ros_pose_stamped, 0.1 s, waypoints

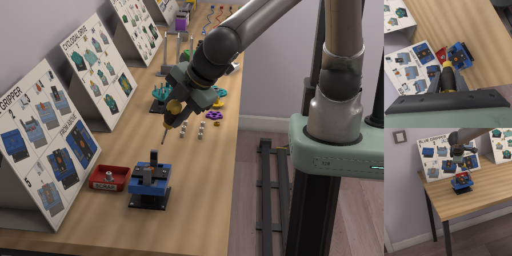R 361 -417 234, -27 -47 -84, 45 71 -54, 33. Camera 1626 -270 765, -91 -7 -40, -10 99 4
pose: {position: {x: 0.3609, y: -0.4175, z: 0.2336}, orientation: {x: -0.261, y: -0.923, z: 0.275, w: 0.066}}
gripper: {position: 0.0326}

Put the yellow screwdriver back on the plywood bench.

pose: {position: {x: 0.3662, y: -0.3980, z: 0.2145}, orientation: {x: -0.184, y: -0.936, z: 0.271, w: 0.132}}
gripper: {position: 0.0230}
